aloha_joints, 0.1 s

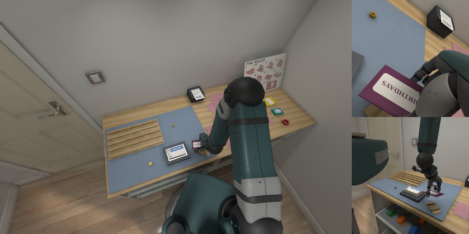R joints -30 55 134 -41 5, 380 206 92, -9 0 -100, 89 44 -8, 41, tips 15 9 124, 15 86 125, 6 44 68. Torso joints 837. Base. Head 26 57. Camera 2 204 955, 48 24 -84, 44 -90 0
[-0.524, 0.960, 2.335, -0.720, 0.079, 0.43, 0.015, 0.009, 0.124, 0.015, 0.086, 0.125, 0.006, 0.044, 0.068, 0.837, 0.000, 0.000, 0.000, 0.456, 1.001]

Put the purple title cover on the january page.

[-0.565, 0.907, 2.296, -0.560, -0.071, 0.40, 0.015, 0.011, 0.124, 0.015, 0.084, 0.125, 0.006, 0.044, 0.070, 0.837, 0.000, 0.000, 0.000, 0.454, 1.000]
